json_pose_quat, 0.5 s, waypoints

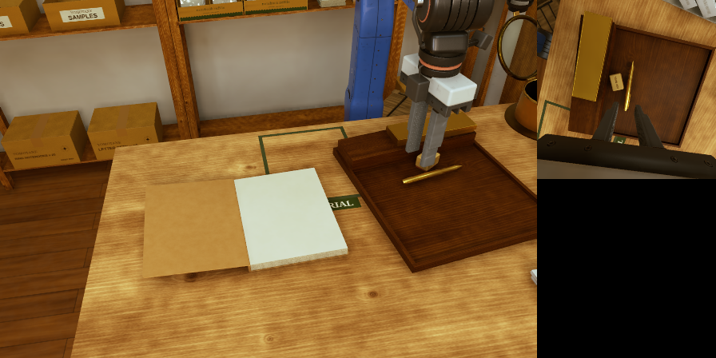R 652 228 79, 0 0 -100, 54 84 0, 35. Camera 1325 421 587, -58 -48 -65, -61 79 -4
{"arm": {"position": [0.652, 0.228, 0.079], "rotation": [0.001, -0.283, -0.959, 0.000], "gripper": 0.035}}

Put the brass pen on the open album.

{"arm": {"position": [0.650, 0.232, 0.024], "rotation": [0.002, -0.284, -0.959, -0.001]}}
